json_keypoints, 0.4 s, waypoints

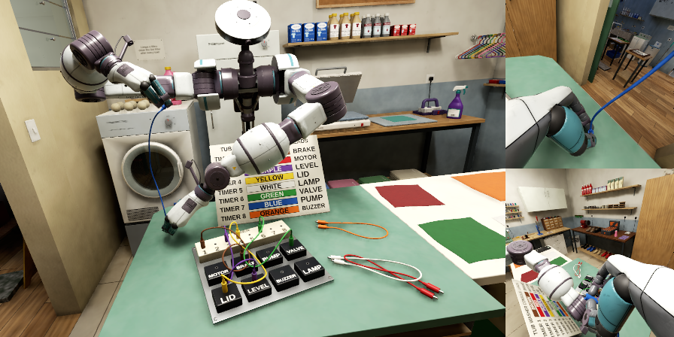R 581 -293 435, -29 49 -82, 87 50 -1, 0, tips 23 43 133, 27 69 136, 9 55 79. L 592 -350 36, -47 -49 -73, -85 49 22, 0, tips 20 -44 153, 24 -71 155, 9 -54 80. Base. Camera 1442 -127 536, -93 8 -35, 11 99 -7
{"right": {"points": [616.2, -352.4, 533.8, 572.5, -298.2, 435.5, 589.9, -288.2, 435.3], "thumb": [23.3, 43.0, 133.3], "index": [27.2, 69.1, 135.8], "middle": [8.6, 55.3, 78.7]}, "left": {"points": [648.6, -290.3, 123.2, 583.5, -344.7, 37.7, 600.4, -354.4, 33.3], "thumb": [20.2, -44.1, 152.7], "index": [24.3, -70.8, 154.7], "middle": [9.0, -53.9, 80.5]}, "base": [0.0, 0.0, 0.000]}

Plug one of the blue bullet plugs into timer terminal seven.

{"right": {"points": [584.7, -359.1, 502.3, 547.6, -314.4, 396.8, 565.5, -304.5, 396.7], "thumb": [24.9, 50.3, 130.4], "index": [28.4, 62.2, 132.5], "middle": [8.6, 55.4, 78.7]}, "left": {"points": [647.9, -285.4, 134.9, 582.8, -339.8, 49.4, 599.7, -349.5, 45.1], "thumb": [24.6, -63.1, 146.6], "index": [27.3, -53.0, 147.7], "middle": [9.0, -54.9, 78.8]}}
